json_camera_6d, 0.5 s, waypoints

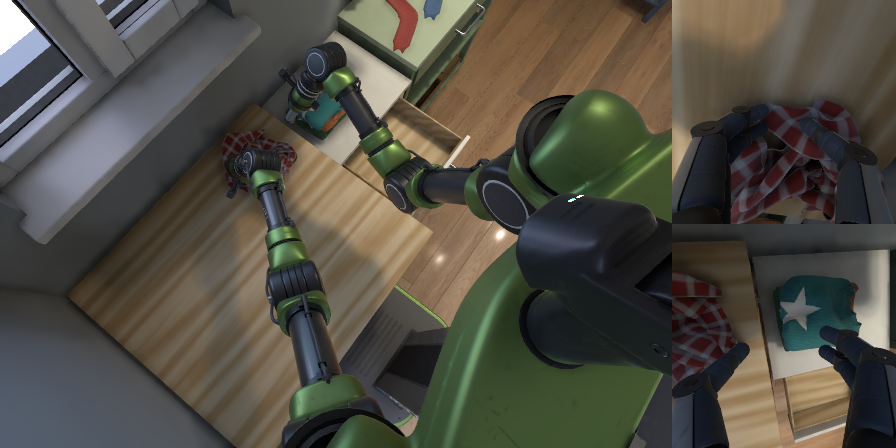R -93 -330 1161, -11 -6 99, 65 -76 2, 77, tips 0 -48 145, 12 47 147, -12 46 147. L -254 -112 1212, -5 27 96, -90 -43 8, 34, tips 0 26 145, 12 -25 147, -12 -25 147. Base. Camera 1918, 3 -28 -96
{"right": {"position": [-0.093, -0.330, 1.161], "rotation": [-0.755, -0.644, -0.120, 0.647, -0.762, 0.022], "gripper": 0.077, "thumb": [0.000, -0.048, 0.145], "index": [0.012, 0.047, 0.147], "middle": [-0.012, 0.046, 0.147]}, "left": {"position": [-0.254, -0.112, 1.212], "rotation": [-0.437, 0.859, -0.267, -0.898, -0.433, 0.078], "gripper": 0.034, "thumb": [0.000, 0.026, 0.145], "index": [0.012, -0.025, 0.147], "middle": [-0.012, -0.025, 0.147]}, "base": [0.000, 0.000, 0.000]}

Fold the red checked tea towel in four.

{"right": {"position": [-0.092, -0.330, 1.160], "rotation": [-0.755, -0.644, -0.120, 0.647, -0.762, 0.022], "gripper": 0.078, "thumb": [0.000, -0.048, 0.145], "index": [0.012, 0.047, 0.147], "middle": [-0.012, 0.047, 0.147]}, "left": {"position": [-0.254, -0.110, 1.219], "rotation": [-0.437, 0.859, -0.267, -0.898, -0.433, 0.078], "gripper": 0.034, "thumb": [0.000, 0.027, 0.145], "index": [0.012, -0.025, 0.147], "middle": [-0.012, -0.026, 0.146]}, "base": [0.000, 0.000, 0.000]}
